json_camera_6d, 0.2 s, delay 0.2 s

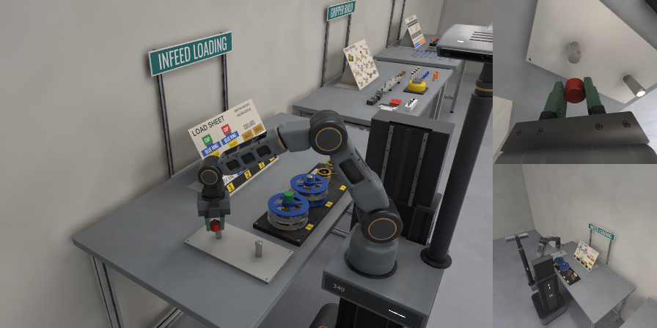R -96 185 1177, 2 88 47, 100 -6 7, 31. Base. Camera 824, -1 -88 -48
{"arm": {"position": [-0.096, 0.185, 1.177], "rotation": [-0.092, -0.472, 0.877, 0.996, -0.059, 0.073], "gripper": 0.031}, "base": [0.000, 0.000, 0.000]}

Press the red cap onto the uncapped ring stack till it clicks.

{"arm": {"position": [-0.015, 0.119, 1.235], "rotation": [-0.093, -0.474, 0.876, 0.995, -0.064, 0.071], "gripper": 0.018}, "base": [0.000, 0.000, 0.000]}
